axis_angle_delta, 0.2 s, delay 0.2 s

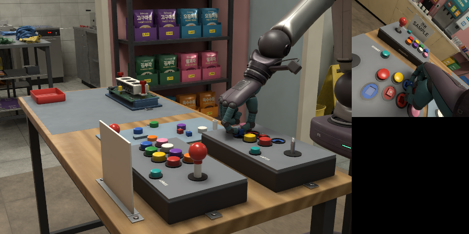R 542 113 50, 0 0 -100, 99 11 0, 4, tips 18 32 107, 18 59 108, 7 43 72, -10 41 64, -22 40 58. Camera 1038 922 363, -36 -89 -28, -92 38 -1

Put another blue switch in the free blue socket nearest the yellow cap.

position: -0.1 0.1 -0.6; rotation: -0.02 0.03 -1.00 2.1; gripper: 0.3; thumb: 0.0 0.1 0.0; index: 0.0 -0.1 0.0; middle: 0.0 0.0 0.0; ring: 0.0 0.0 0.0; little: 0.0 0.0 0.1
